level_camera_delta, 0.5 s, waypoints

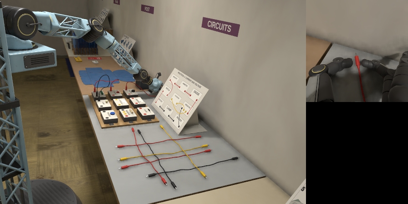R 158 701 1841, 74 58 35, 52 -15 -84, 22, tips 0 -23 157, 30 125 157, 0 22 160, -30 121 160. Base. Camera 712, 3 39 92, 100 -8 0

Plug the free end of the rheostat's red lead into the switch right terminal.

R500507499499500499490t500505500i500500499m500495500r500504496 B500500500
